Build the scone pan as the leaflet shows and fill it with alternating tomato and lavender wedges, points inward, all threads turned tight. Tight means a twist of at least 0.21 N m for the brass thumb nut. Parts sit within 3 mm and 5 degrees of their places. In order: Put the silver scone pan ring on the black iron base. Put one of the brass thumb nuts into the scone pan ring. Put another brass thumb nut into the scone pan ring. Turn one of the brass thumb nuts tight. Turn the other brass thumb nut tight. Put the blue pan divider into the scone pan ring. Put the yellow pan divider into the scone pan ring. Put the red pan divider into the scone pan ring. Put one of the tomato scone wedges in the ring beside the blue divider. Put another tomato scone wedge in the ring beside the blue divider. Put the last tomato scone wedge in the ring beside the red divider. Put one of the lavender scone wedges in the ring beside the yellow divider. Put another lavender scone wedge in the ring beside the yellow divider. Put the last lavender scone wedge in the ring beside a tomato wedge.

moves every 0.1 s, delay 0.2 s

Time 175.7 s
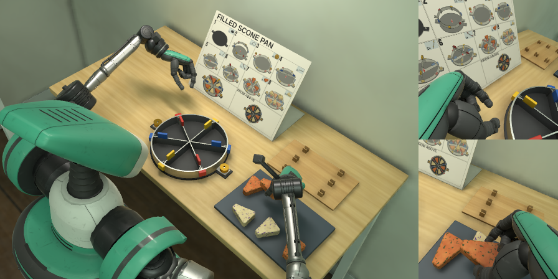C548 R549761442472593524566500575024t515518625i515570625m506544569r490541561l479540555e541718324 L484754541521574436406498467009t515470624i516436625m506457574r490460566l479461560e400736502

R458499536e510501540
R459498537e507500544
R459499537e504501547
R459498536e501500548
R459500535e498501548
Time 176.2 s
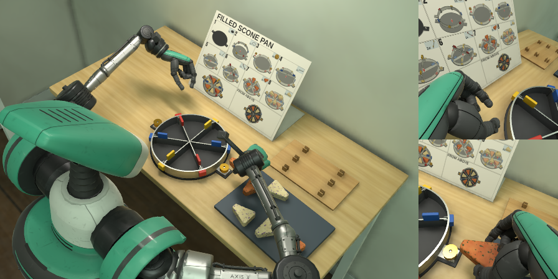C548 R526761462472593524566500575023t515518625i515570625m506544569r490541561l479540555e546718345 L484754542521574436406498467009t515470624i516436625m506457574r490460566l479461560e400736502

R461500534e494501547
R467504528e492502540
R475509520e493504529
R486512511
R494511505
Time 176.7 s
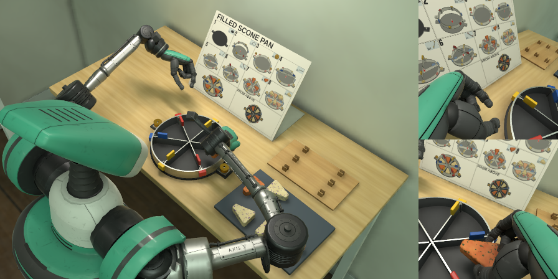C548 R506763479472593524566501575023t515518625i515570625m506544569r490541561l479540555e544718371 L484754542521574436406498467009t515470624i516436625m506457574r490460566l479461560e400736502

R498507501
hold
hold
hold
R501502500
R501505501
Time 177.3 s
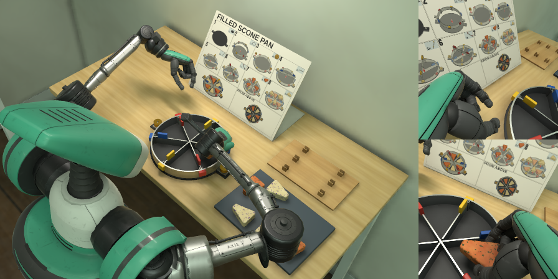C548 R503767481472593524566500575023t515518625i515570625m506544569r490541561l479540555e543721375 L484754541521574436406498467009t515470624i516436625m506457574r490460566l479461560e400736502

R501508501
R500509501
R500511500500501500500
R500512500
R500511500
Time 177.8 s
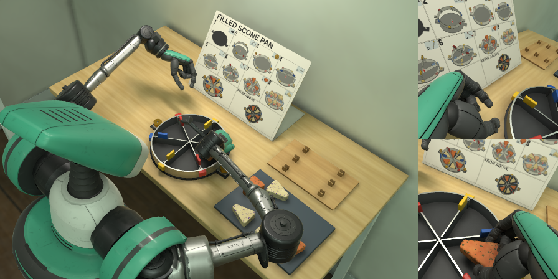C548 R504770482472593524566500575023t515518625i515570625m506544569r490541561l479540555e542722376 L484754542521574436406498467009t515470624i516436625m506457574r490460566l479461560e400736502

R500510500
R500508499
R499506499
R500504500
R500502500
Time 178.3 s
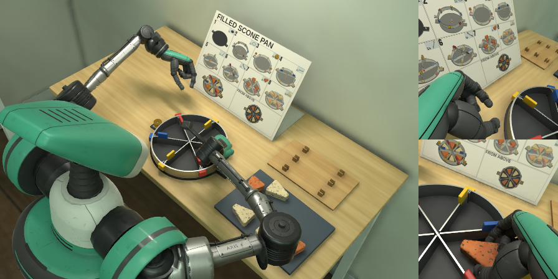C548 R504776482472593525566501575023t515518625i515570625m506544569r490541561l479540555e542725376 L484754542521574436406498467009t515470624i516436625m506457574r490460566l479461560e400736502

R500501500
hold
hold
R500501500501500501500t500502500i500498500
R500501500501500502500t500499500i500499500
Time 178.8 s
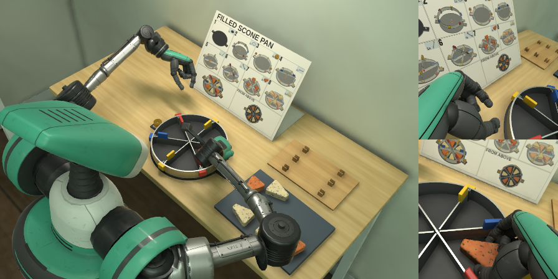C548 R504777482472593525567500575023t515518625i515569625m506544569r490540561l479540555e542726376 L484754541521574436406498467009t515470624i516436625m506457574r490460566l479461560e400736502

R500500500500500501500i500501500
R500500500499500500500t500498500i500502500
R500497500t500498500i500503500e500494502
R500494500t500497500i500504500
R500488500500499500500t500497500i500505500
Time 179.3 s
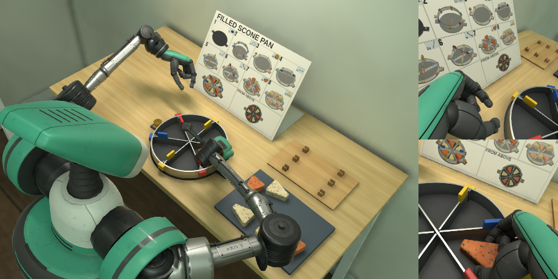C548 R504777482471593525567501575026t515516625i515571625m506544569r490540561l479540555e542726376 L484754541521574436406498467009t515470624i516436625m506457574r490460566l479461560e400736502

R500484500
R500480501t501500500i500504500
R500478501t500501500
R500479500
R500482500t500501500i500502500m500500503r500500502l500500502
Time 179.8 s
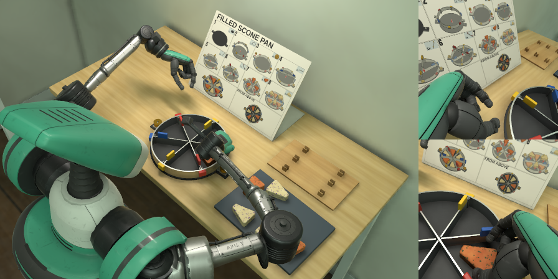C548 R504768482471593525566501575031t515514625i515576625m506544569r490540561l479540555e543721376 L484754541521574436406498467009t515470624i516436625m506457574r490460566l479461560e400736502

R500490500t500501500i500501500m500500504
Rm500500504r500500502
Rr500500502l500500502
Rm500500502r500500502
Rr500500502
Rl500500501 B500504498
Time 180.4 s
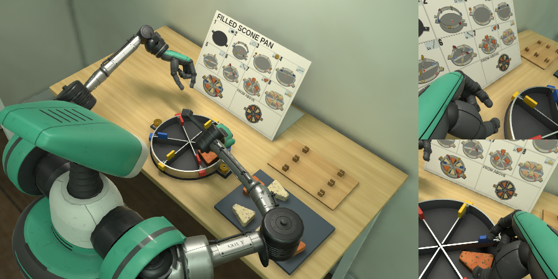C548 R504763482471593524566501575030t515515625i515578625m506544573r490540564l478540558e543720376 L484754542521574436406498467009t515470624i516436625m506457574r490460566l479461560e400736502

B499512495
R498499501 B497521490
Rl501499501 B496529486
B496536483
B496542480
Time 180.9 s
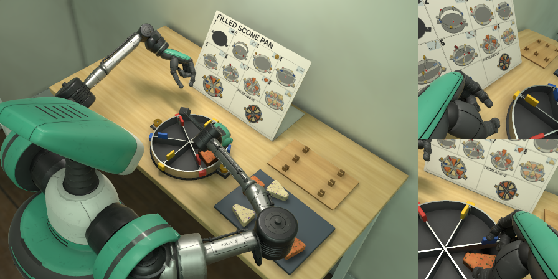C548 R500763485472593525568501573030t515515625i515578625m506544574r490540566l478539559e536720378 L482754545519574435405498470009t515470624i516436625m506457574r490460566l479461560e397736508

B495548477
B494552475
B494554473
B495555473
B495555473
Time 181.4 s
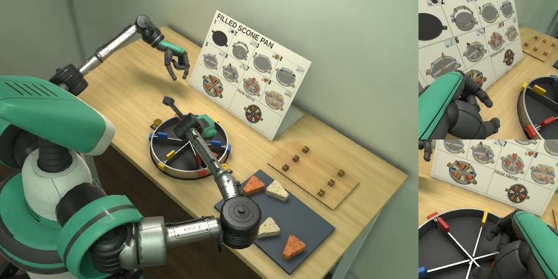C548 R488763495474593528574501567030t515515625i515578625m506544574r490540566l479539560e515720385 L475754556513574434402498478009t515470624i516436625m506457574r490460566l479461560e388736527

B494554474
B494550476
B495546478
B496540481
B497533484
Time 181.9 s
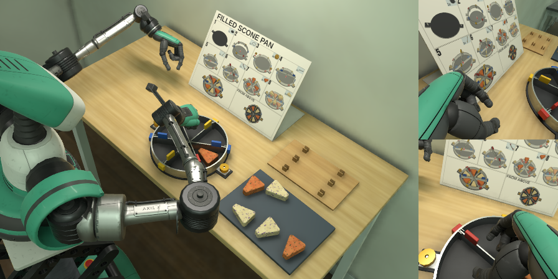C548 R478763506477593530580501560030t515515625i515578625m506544574r490540566l479539560e497720393 L470754568508574433401498487009t515470624i516436625m506457574r490460566l479461560e381736544

B497525488
R502500498 B498517492
B499509496
hold
hold
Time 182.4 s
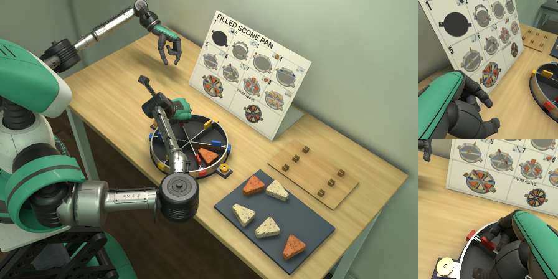C548 R473763513478593531582501557030t515515625i515578625m506544574r490540566l479539560e485720399 L468754575505574432400498491009t515470624i516436625m506457574r490460566l479461560e378736557

hold
hold
hold
R506499491501503498500t499497500i500504500
R514499481502507495500t499492500i500509500
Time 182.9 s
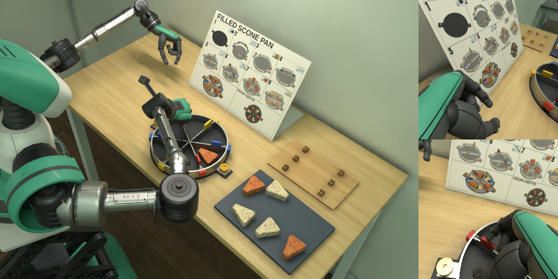C548 R473763512478593531583501556030t515515625i515578625m506544574r490540566l479539560e485720400 L468754575504574433400498491009t515470624i516436625m506457574r490460566l479461560e377736557

R520500472503511492500t500492500
R523500467502513490500
R526499464501514489500e498497473
R527499464499515489500e498496476
R527499464498515489500e497497480
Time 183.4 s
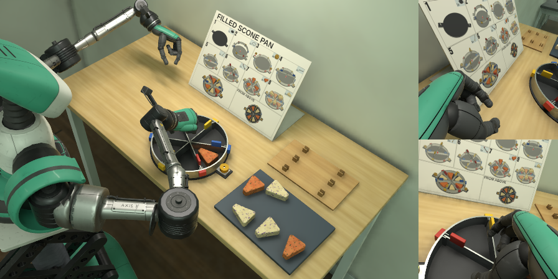C548 R485763498499593537591486539043t515507625i515586625m506544574r490540566l479539560e484720387 L469754575504574433400498491009t515470624i516436625m506457574r490460566l479461560e377736557

R527500464496515490500e497498483
R528499464494515491500e497498487
R528500464492515491500e498497489
R528499465491515492500e499496491
R529499465490515494500e499496492
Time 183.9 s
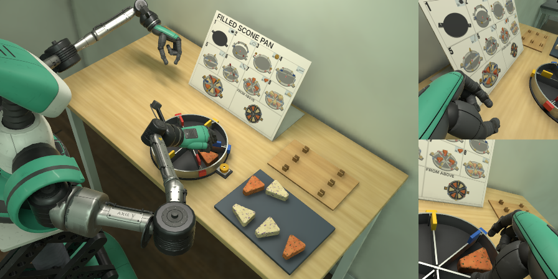C548 R501763478525593526594470514043t515507625i515586625m506544574r490540566l479539560e483719377 L469754575504574433400498491009t515470624i516436625m506457574r490460566l479461560e377736557

R530499465489515496500e499496495
R533500463488516497500t498509500e499496496
R533501464488515499500e499497497
R532500465488515500500t499501500e499496498
R531499465489515502500e499496499
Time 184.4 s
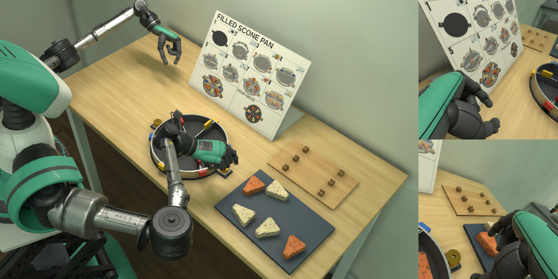C548 R516763460535594502594465496043t515506624i515587625m506544574r490540566l479539560e482717374 L469754575504574433400498491009t515470624i516436625m506457574r490460566l479461560e377736557

R530498465490515504500t500499500e499496498
R531499464491515506500e500497500
R533499464492515507500
R533500464493515508500
R532498463494515509500
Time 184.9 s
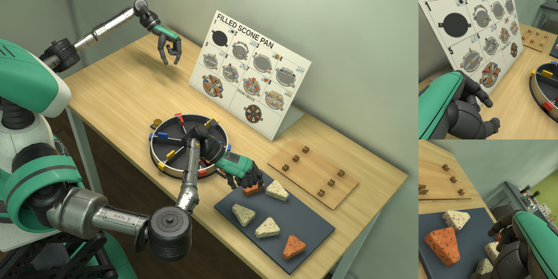C548 R535762437523594474592471474044t515506624i515587625m506544574r490540566l479539560e481715373 L469754575504574433400498491009t515470624i516436625m506457574r490460566l479461560e377736557

R532498463496515510500
R533498462498515510500e502496507
R533499462500515510500e503496510
R533499462502515509500e504498513
R531501464503514508500
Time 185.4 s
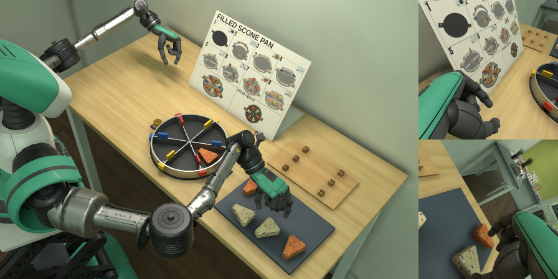C548 R550762419498594466586484452044t515506624i515587625m506544574r490540566l479539560e482715375 L469754575504574433400498491009t515470624i516436625m506457574r490460566l479461560e377736557

R527503468504512507500
R520506476503509505500
R512507485502506502500
R506505494
hold
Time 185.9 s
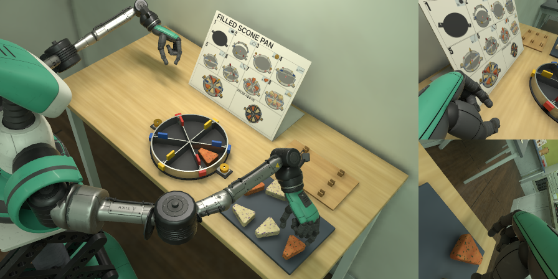C548 R564764402477594475574500433044t515506624i515587625m506544574r490540566l479539560e484715384 L469754575504574433400498491009t515470624i516436625m506457574r490460566l479461560e377736557

hold
hold
R500500499
hold
R499502500t500505500i500495500
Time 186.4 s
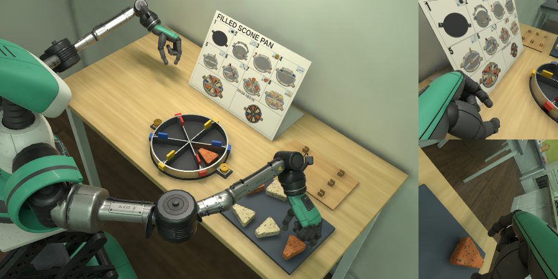C548 R564765402477594475574500433044t515506624i515587625m506544574r490540566l479539560e484716384 L469754575504574433400498491009t515470624i516436625m506457574r490460566l479461560e377736557

R498507500
R498511499t500505500i500495500
R498515499500500501500t500504500i500495500
R498516499t500504500i500495500
R498515500t500504500i500495500
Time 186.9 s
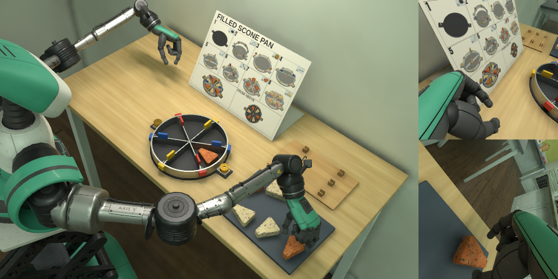C548 R564768401477594475574500433036t515511624i515581625m506544574r490540566l479539560e484717383 L469754575504574433400498491009t515470624i516436625m506457574r490460566l479461560e377736557

R498512499t500504500i500495500
R499509499t500504500i500495500
R499506500t500504500i500495500
Rt500504500i500495500
R500500500t500504500i501500500
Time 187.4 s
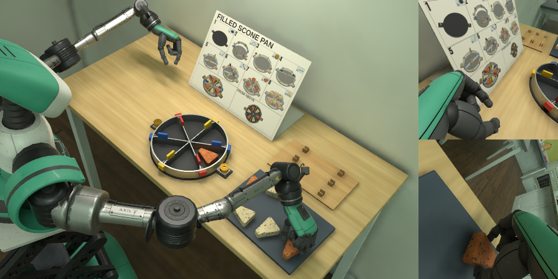C548 R563775401477594475574500432026t515517624i515574625m506544574r490540566l479539560e484720383 L469754575504574433400498491009t515470624i516436625m506457574r490460566l479461560e377736557

Rt501502500i501497500m500500499l500500499
Rt501503499i501496499m500500497r500500498l500500498
Ri500494499r500500497l500500497
Rm500500497
Rt500504500i500496500m500500497r500501498l500501498
Rr500501498
R499499499l500501499
hold
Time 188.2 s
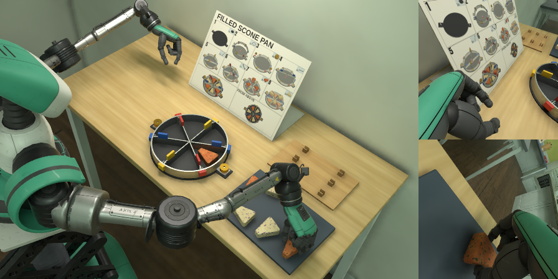C548 R563776401477594475574500433024t515519624i515571625m507544570r490541562l479539557e484720383 L469754575504574433400498491009t515470624i516436625m506457574r490460566l479461560e377736557

hold
hold
R500494500
R500487500
R499478500t499505499i500495499
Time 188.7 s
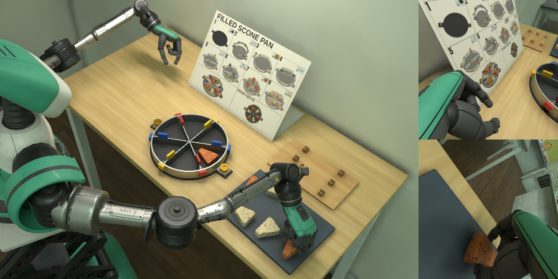C548 R563775401477594475574500433023t515519624i515571626m507544569r490541561l479540556e484720383 L469754575504574433400498491009t515470624i516436625m506457574r490460566l479461560e377736557

R497473502500499500500e499486495
R493474507500495500500
R487480511500490500500
R481488516500486500500
R477495520500483500500
